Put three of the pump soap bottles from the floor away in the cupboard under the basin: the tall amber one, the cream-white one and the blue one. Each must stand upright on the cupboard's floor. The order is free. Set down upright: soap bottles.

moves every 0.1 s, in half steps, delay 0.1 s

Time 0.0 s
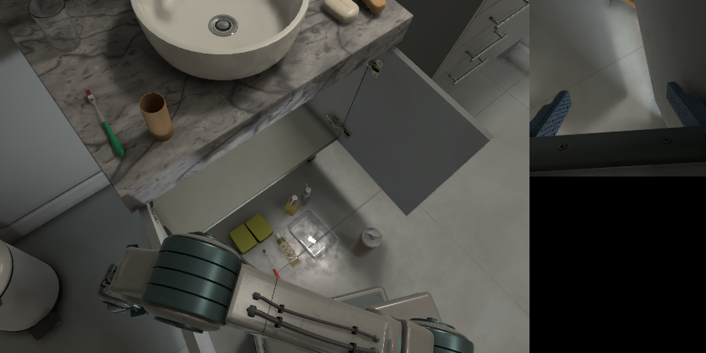C565 R445753280501600500597499524110e488618268

hold
R493490497
R484474494501500502500
R474452491504500502500
R466430489504498502500
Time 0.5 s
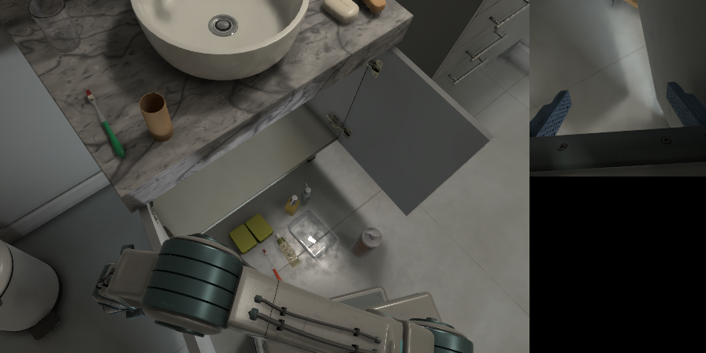C565 R442747279500600501597500524110e489614266

R466408489504498502500
R475396495506498501500
R484390501506498501500
R492390506506498501500
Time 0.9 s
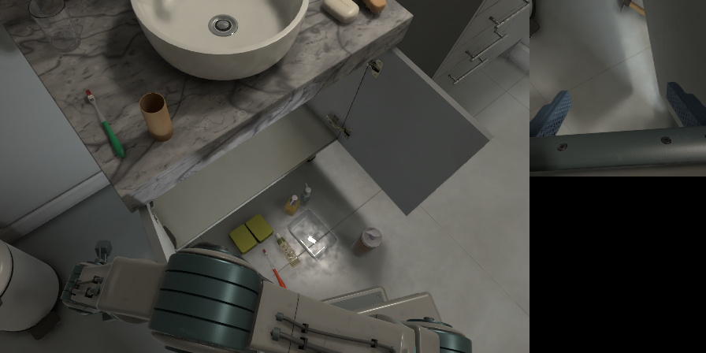C565 R436723278498600505597500526110e495602260

R500390510507498503500
R505390511508496502500
R516392516507496500500
R524394520506498501500
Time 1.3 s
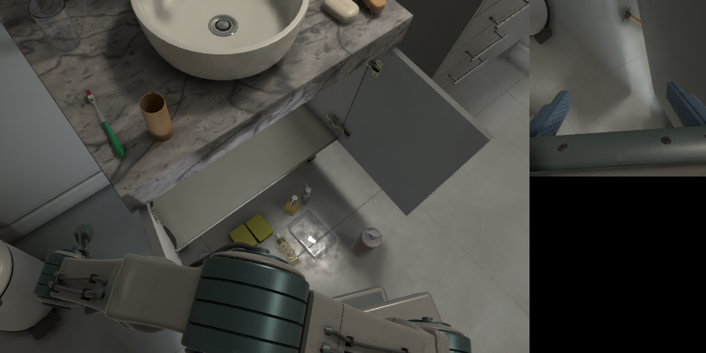C565 R437702280497599510596500528110e506589256

R536400531507498503500
R550410538508496502500
R568432546508496502500
R581452554508496502500
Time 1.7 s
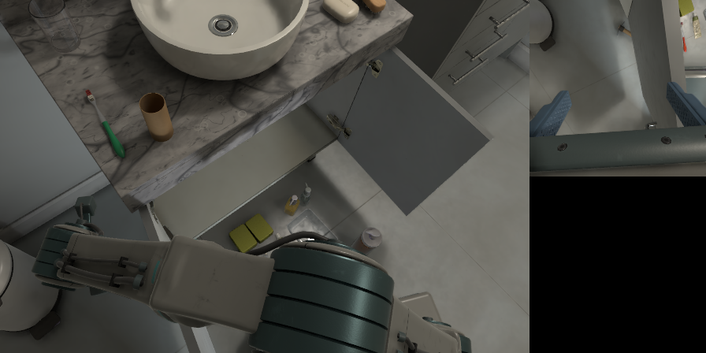C565 R448683288495599515595500530110e521577256

R590472560508496502500
R592490560508496502500
R591510559508496502500
R590524560507496503500
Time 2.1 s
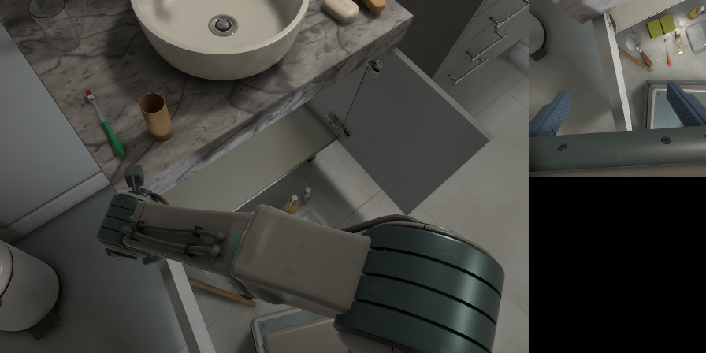C565 R467680301492598521594500533110e535571257

R586540558507496503500
R579554555508496502500
R572564552508496502500
R568572550508498502500
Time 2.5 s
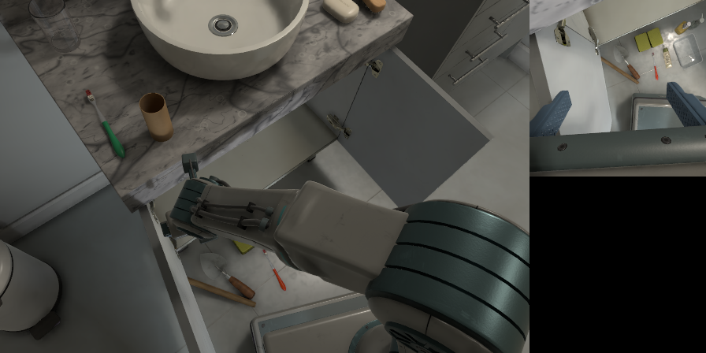C565 R485691313490596526593500536110e538570261

R567576549507498503500
R562578545507496503500
R562578547509496503500
R559580547509498503500
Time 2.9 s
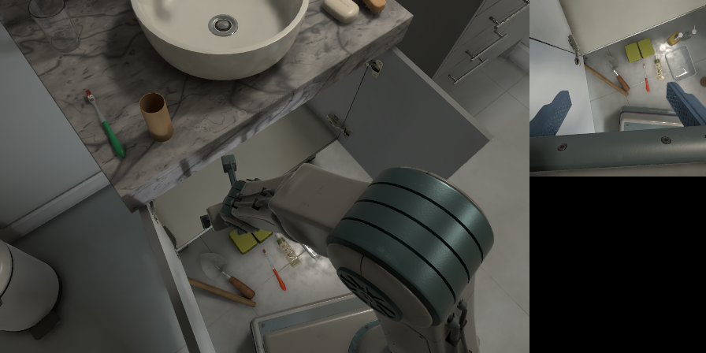C565 R498708323487594531592500539110e530575270

R560580549509498503500
R562580547509498503500
R560580546511498505500
R559580547511498505500
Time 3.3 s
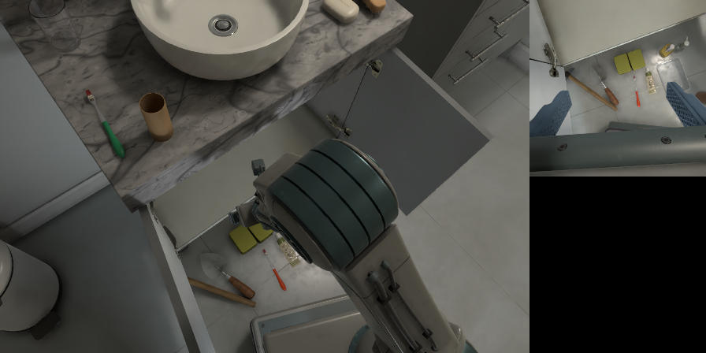C565 R512726333484591537592500540110e519588284

R559580547511498505500
R558580545511498505500
R558580545511498505500
R559582547511498505500e483610577
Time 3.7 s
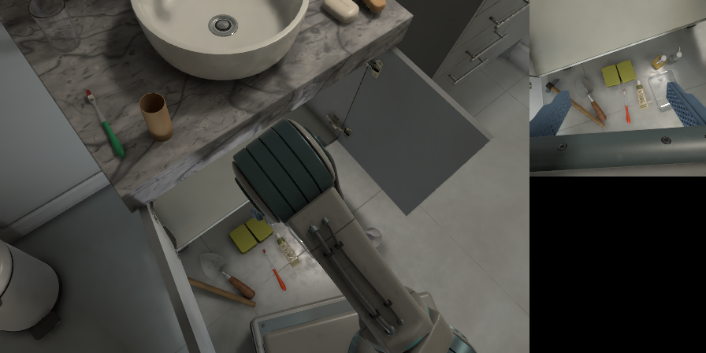C565 R524743343480588543591500542110e512608302

R555578545511498505500
R550574541509498503500
R543560534509498503500
R531544525507498503500
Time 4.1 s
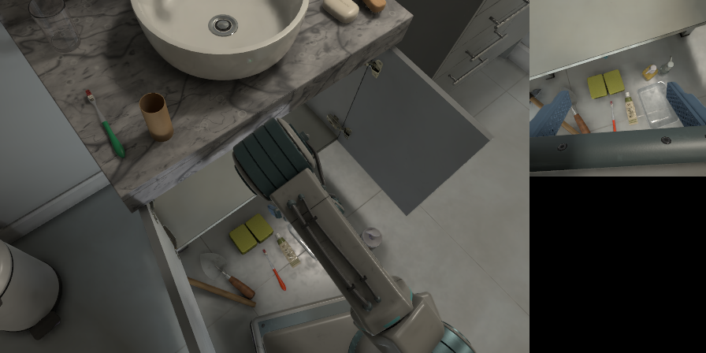C565 R535759352476584549590500543110e513630316

R519524514
hold
R501500502
hold
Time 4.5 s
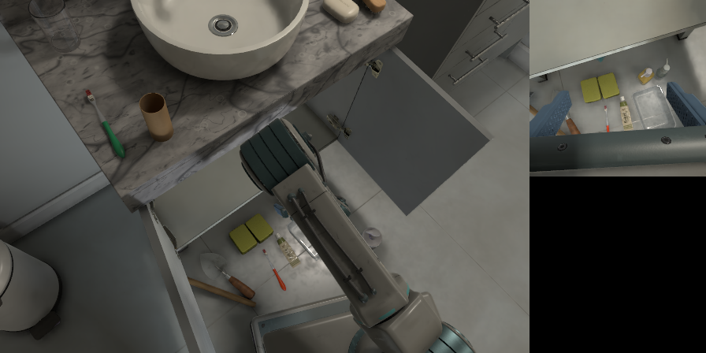C565 R537762354476583550590500544110e514634319

R500500500
R500502500
R500508500e496512498
R500516500e496520498
R499526498e499526498
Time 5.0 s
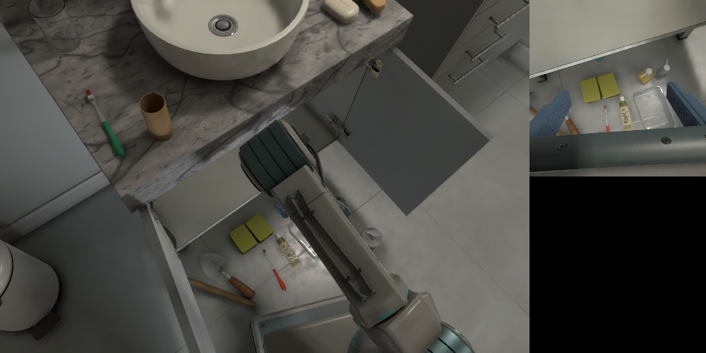C565 R537764354476583550590500544110e513636318

R500534500e500534500
R500540500e500542500
R500546500e499548503
R500546500e499546503
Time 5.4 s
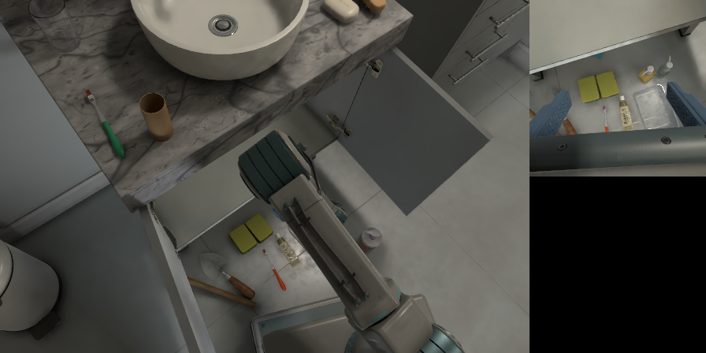C565 R537773354476583550590500544110e513645319

R500540500e501542502
R500534500e500536500
R502532499e500534500
R502534499e500534500
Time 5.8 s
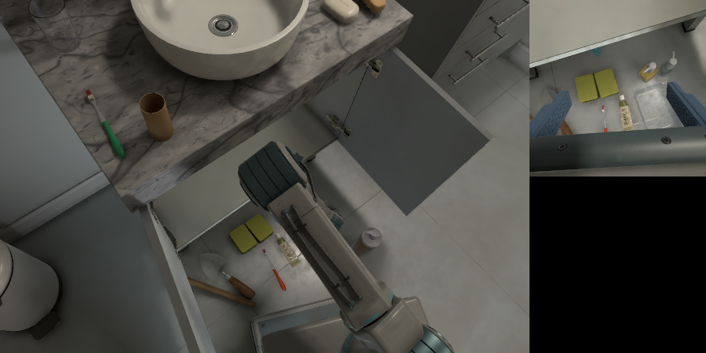C565 R537781354476583550590500544110e513653319

R500534500e502536499
R500538500e502538499
R500542500e500542500
R500542500e500542500
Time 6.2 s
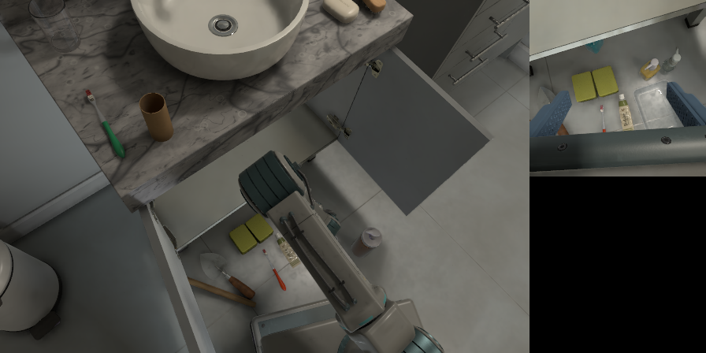C565 R537790354476583550590500543110e513662319

R500540500e500542500
R500540500e500540500
R500538500e500540500
R500534500e500536500
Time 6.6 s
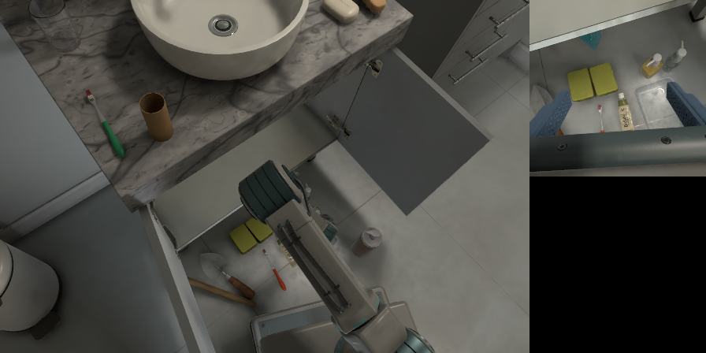C565 R537798354476583550590500544110e513670319

R500532500e500532500
R500534500e501534502
R500530500e502530499
R500538500e500538500
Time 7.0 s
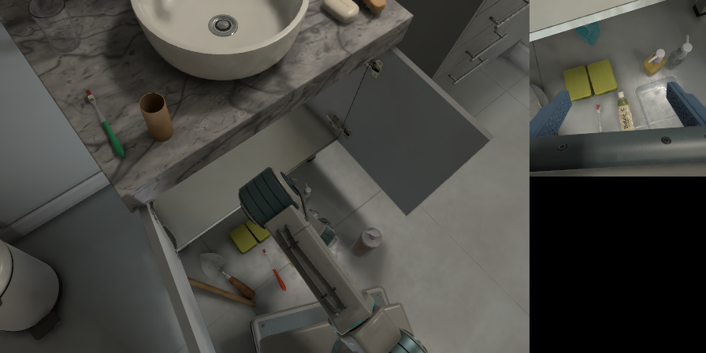C565 R537805354476583550590500543110e513677319

R500538500e500538500
R500536500e500536500
R500532500e502536499
R500540500e500542500
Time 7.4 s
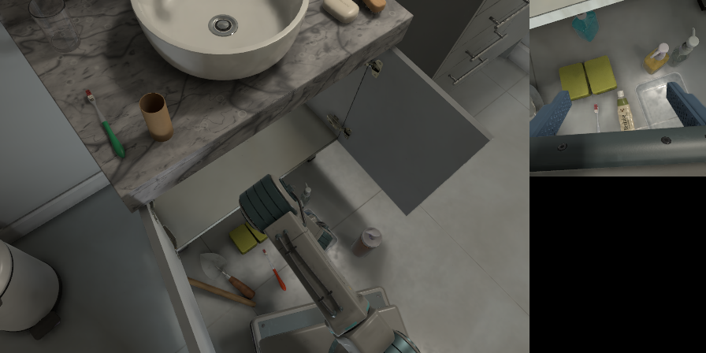C565 R537813354476583550590500544110e513685319

R500538500e500540500
R500538500e500538500
R500538500e500538500
R500538500e500538500
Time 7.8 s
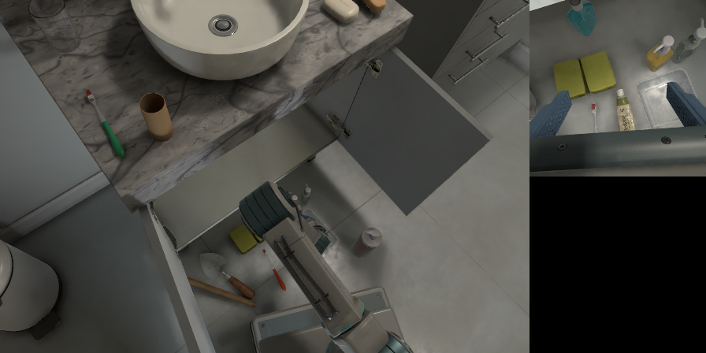C565 R537822354476583550590500544110e513694319

R500534500e500536500
R500532500e500534500
R500532500e500534500
R500532500e502532499
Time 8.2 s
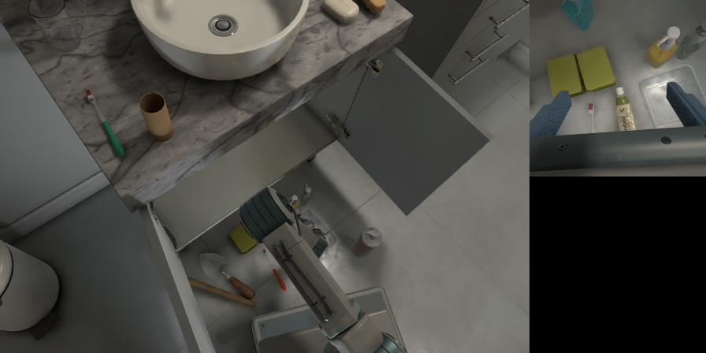C565 R537829354476583550590500544110e513701319

R500530500e503530498
R500522500e502524496
R500514500e502514499
hold
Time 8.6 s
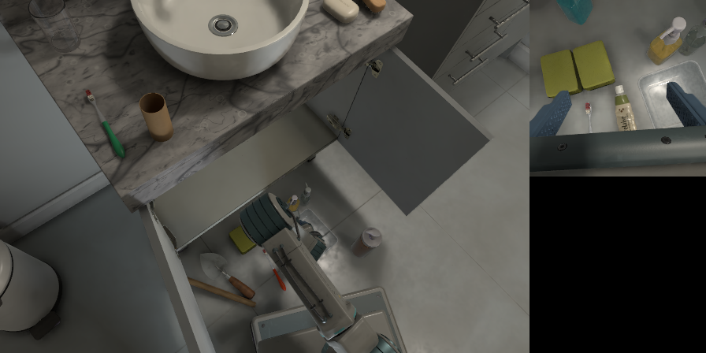C565 R537834354476583550590500544110e514706318

hold
hold
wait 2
R493504507503496501500
R484510516504490502500
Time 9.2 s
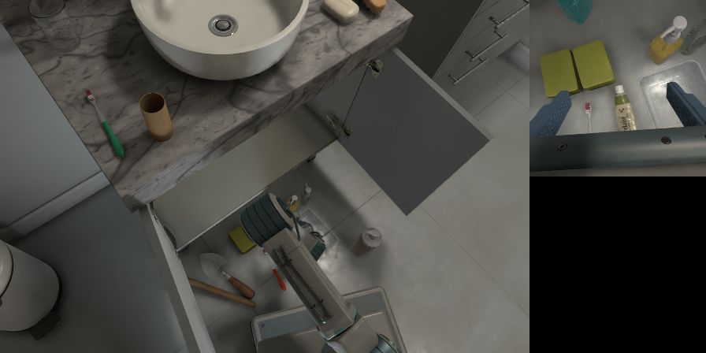C565 R537835354475583550590500544110e514707318

R475516527508486504500
R469522536509480506500
R460526544510474508500
R456528552512472507500e505548514
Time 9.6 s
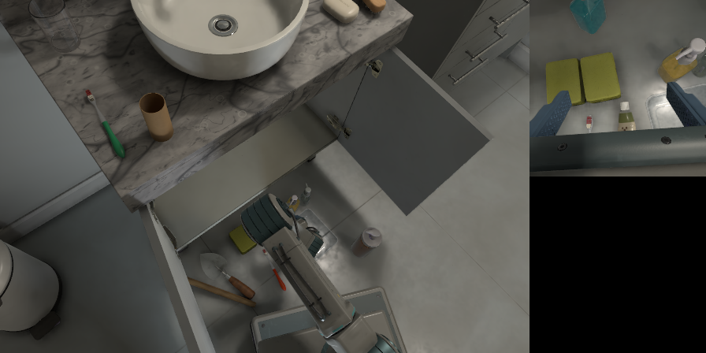C565 R530839362464578551582500557110e515713321

R451530556511470509500e509554516
R449532557511468509497e515556519
R453532559512470511500e522558521
R451532560511470512497e527562522
